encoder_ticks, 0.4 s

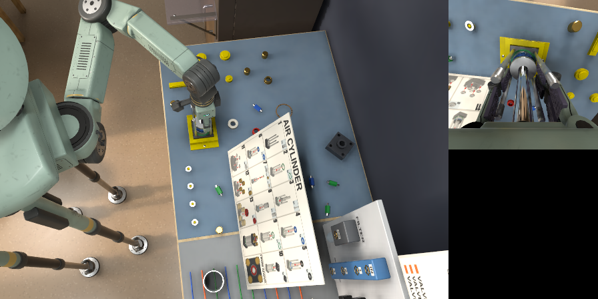R joints -63 101 72 131 70 96 121, 566 -30 917, 0 0 -100, 20 98 0, 48. Torso joints 618. Base. Camera 403 -451 1938, 16 28 -95, 90 -44 2
1336,3198,2872,3536,2846,3137,3422,48,618,0,0,2048

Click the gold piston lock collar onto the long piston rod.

1337,3200,2862,3531,2837,3144,3433,62,618,0,0,2048
